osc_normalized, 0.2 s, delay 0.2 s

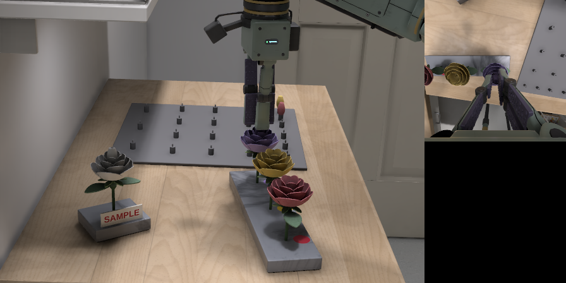R 636 153 979, 0 0 -100, 17 -99 0, 12. Base. Camera 702 1134 1327, 0 -93 -37, -100 -1 3

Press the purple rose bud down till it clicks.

[0.000, 0.000, 0.000, 0.000, 0.000, 0.000, 0.72, 0.000, 0.000, 0.000]
